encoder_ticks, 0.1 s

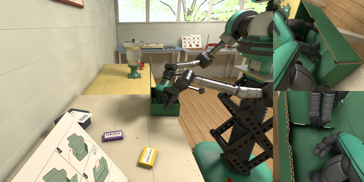R joints 37 15 -41 77 41 -62 -17, 533 -28 19, -4 -5 -100, 66 75 -6, 37, tips 15 21 125, 24 73 125, 6 73 125, -10 40 66, -21 39 60. L joints 33 27 -35 86 60 -64 -78, 540 101 56, 43 4 -90, 6 100 7, 61, tips 15 -9 124, 23 -87 126, 6 -85 125, -10 -40 66, -21 -39 59. Torso joints 306. Base. Camera 703 856 470, 0 -92 -40, -100 0 -1
2469,2221,1576,2919,2514,1345,1858,37,15,21,125,24,73,125,6,73,125,-10,40,66,-21,39,60,2426,2354,1652,3028,2736,1321,1160,61,15,-9,124,23,-87,126,6,-85,125,-10,-40,66,-21,-39,59,306,0,0,2048

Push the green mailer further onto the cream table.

2473,2211,1565,2883,2508,1340,1853,42,15,21,125,27,82,127,6,73,127,-10,41,65,-21,39,60,2426,2352,1650,3025,2728,1328,1158,61,15,-9,124,24,-85,126,6,-84,125,-10,-40,66,-22,-39,59,305,0,0,2048
